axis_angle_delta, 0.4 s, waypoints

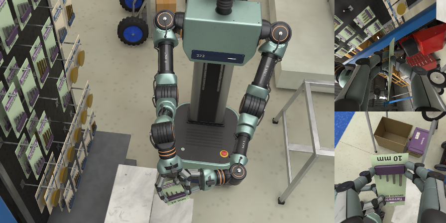R 761 -110 529, 51 27 -82, 42 -91 -3, 62, tips 0 -40 145, 12 39 146, -12 39 147. L 679 -108 462, 34 -94 7, 55 14 -82, 0, tips 0 7 144, 12 -6 147, -12 -6 146. Camera 1422 -76 1741, -65 -7 -76, -13 99 2

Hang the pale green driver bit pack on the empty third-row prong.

right gripper: 4.7; thumb: 0.0 1.1 -0.1; index: 0.0 -1.0 -0.1; middle: 0.0 -1.0 -0.1
left position: 0.0 0.0 0.0; rotation: 0.02 -0.97 0.25 0.1; gripper: 0.5; thumb: 0.0 0.5 0.0; index: 0.0 -0.5 0.0; middle: 0.0 -0.5 0.0
